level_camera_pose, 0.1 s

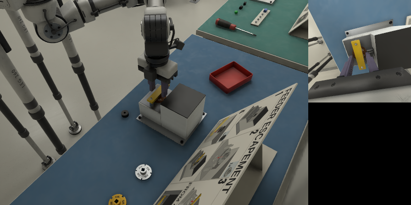R -17 555 535, -1 100 0, 80 1 -60, 36. Camera 660, -4 75 66, 100 5 0
R496639384499600500580501440036

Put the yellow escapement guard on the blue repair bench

R496640384499600500580501441036
